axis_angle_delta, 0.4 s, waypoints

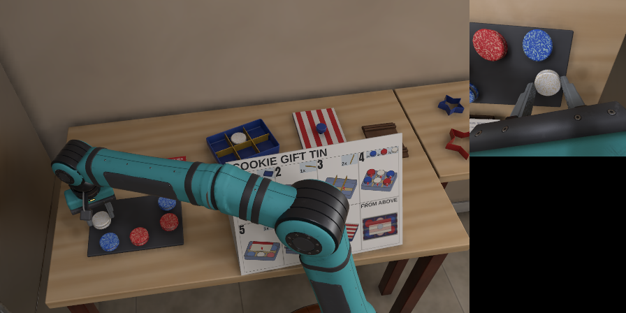R 304 674 48, 0 1 -100, -44 90 0, 47. Base. Camera -372 266 1088, 65 4 -76, 2 -100 -3

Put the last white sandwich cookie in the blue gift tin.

position: 7.9 -12.3 2.8; rotation: -0.98 -0.19 0.03 0.3; gripper: 4.4
base: 0.0 0.0 0.0
